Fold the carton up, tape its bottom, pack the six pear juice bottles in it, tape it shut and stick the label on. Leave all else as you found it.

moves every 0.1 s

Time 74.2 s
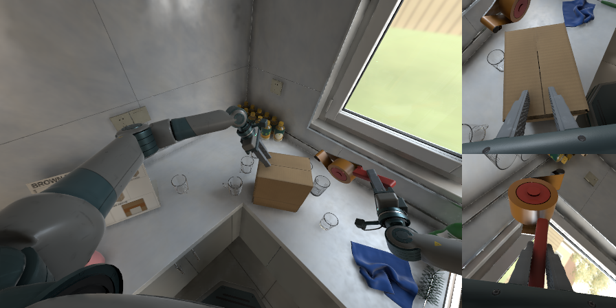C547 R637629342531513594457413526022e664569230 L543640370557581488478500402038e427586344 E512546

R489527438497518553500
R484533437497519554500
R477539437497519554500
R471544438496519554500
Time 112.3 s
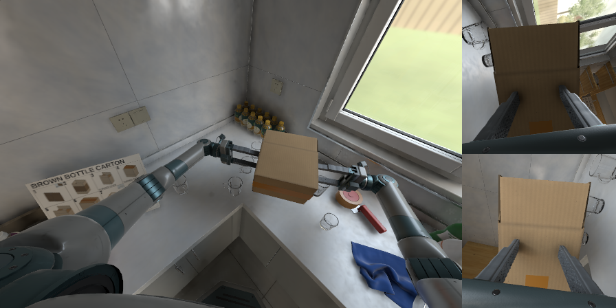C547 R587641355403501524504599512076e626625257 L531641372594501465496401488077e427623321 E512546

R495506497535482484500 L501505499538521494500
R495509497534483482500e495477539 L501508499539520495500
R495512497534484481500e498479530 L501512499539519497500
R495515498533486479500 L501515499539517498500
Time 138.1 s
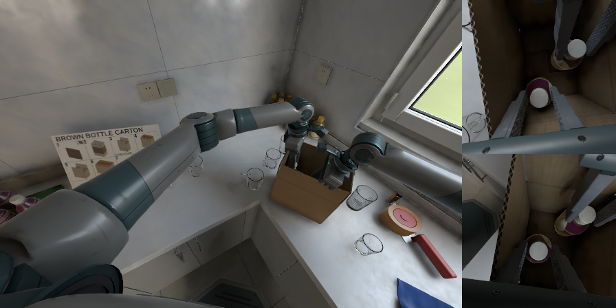C547 R573641336474595516553500585043e650582264 L569640361516598490447500415041e477574341 E512546

hold
R499498499500500500500 L498498499
R499491499 L498488499
R499480500 L498474499
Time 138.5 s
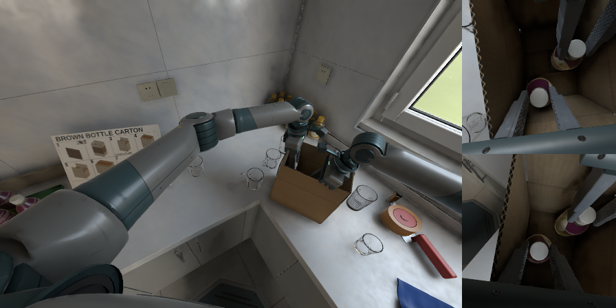C547 R573640336474595516553500585040e650582264 L569639361516598490447500415040e476574341 E512546

R499462500 L499451499
R499446499 L498432499
R499434499 L498419500500499500500e504454505
R498429499 L495417502500497500504e503450505
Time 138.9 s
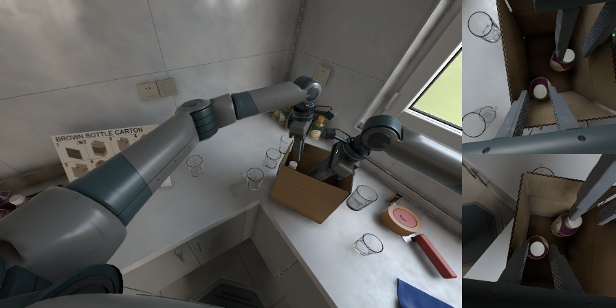C547 R573624336474595517553500585040e650576266 L568619362517598490447500415040e476566343 E512546

R496432502500501500500 L486432512501488500500
R492440507499503499503 L474452524501477499500
R482455521498508499500 L459471541501462498500
R472469537498513498500 L446482555501451497500
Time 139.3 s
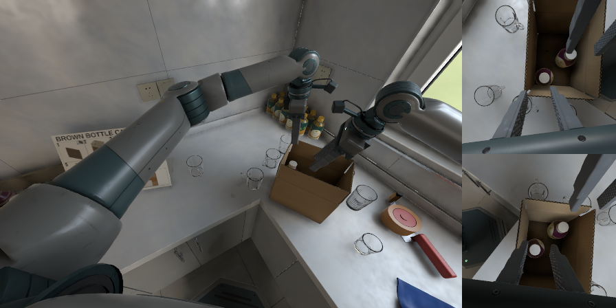C547 R570607340475595517557500582043e648568273 L561604370519598496471502404044e470555346 E512546

R463480548497517498500 L437488563502443497500
R459485554497520498505 L433489567502440496505
R458487556498521498500 L432490567502438497500
R458488556498522497500e444485556 L431490567502438497500e458494505
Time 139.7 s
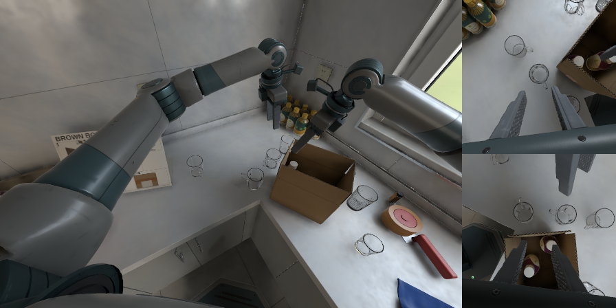C547 R559602356480596518572502569048e636564290 L542601390521597511533503406049e453554348 E512546

R458489557498522497500e442482553 L431490566503438497500e466492501
R457489557498522497505 L429490566503438497504e471491501
R457490557498522497500 L429490566503438497500e481491501
R457490557498522497500 L428490566503438497500e489490499
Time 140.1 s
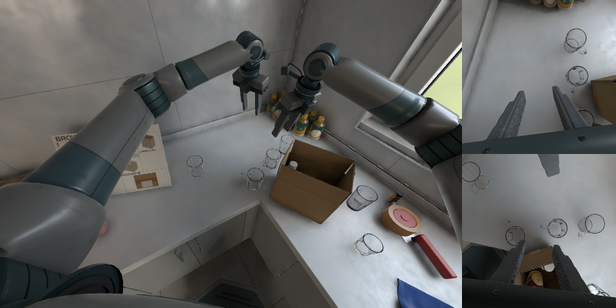C547 R546599374488598518586502550053e618559306 L521599411512596524584503446053e443552349 E512546

R459489556499521498500 L430490564503439497500
R461490552499520498503 L433490559503442497503
R469491543500517498500 L445491548503452498500
R477494531500513499500 L460493534503465499500
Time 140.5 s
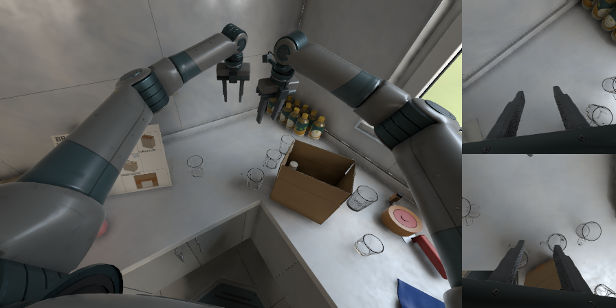C547 R535597389493598518595501532056e598553316 L502596429499596529600501502056e443549349 E512546

R487496518 L477496519502479499500
L489497508
L497498502501496500500
hold
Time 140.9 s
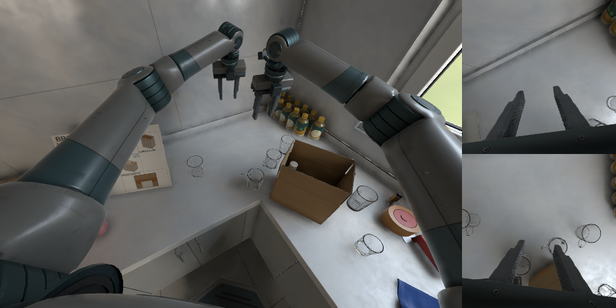C547 R533596393494598518596500527056e592551319 L497596433496595530599500515056e445548349 E512546

hold
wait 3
R501499499 L501499498
R502499499 L503499498
hold
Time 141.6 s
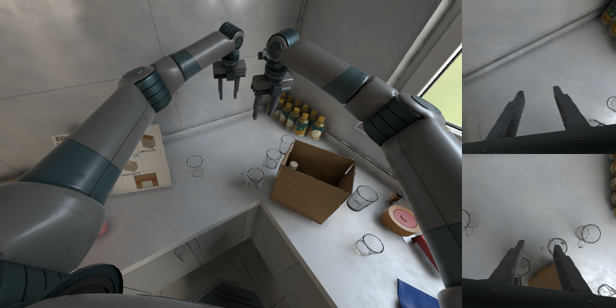C547 R533596393494598519596500527056e592551319 L497596433495595530599500515056e445548349 E512546

hold
hold
hold
hold
B500502503
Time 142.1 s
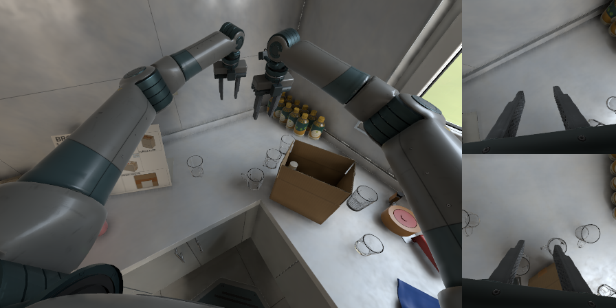C547 R533596393494598519596500527056e592552319 L498596433495595530599500515056e446548349 E512546

B499505511
B499510522
R497499498500500499500 B498515533
B498519543
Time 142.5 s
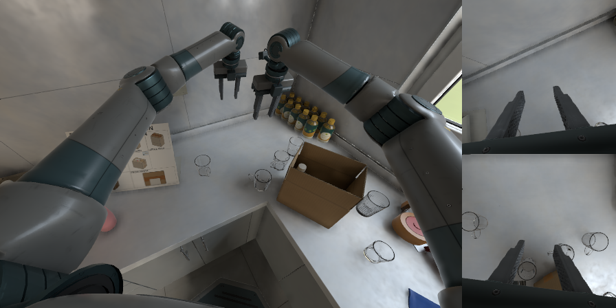C547 R533596393494598519596501527056e590552319 L498596433495595531599501515056e444548349 E512546

R496499499 B497523552
B496527560
B495531567
B495533573
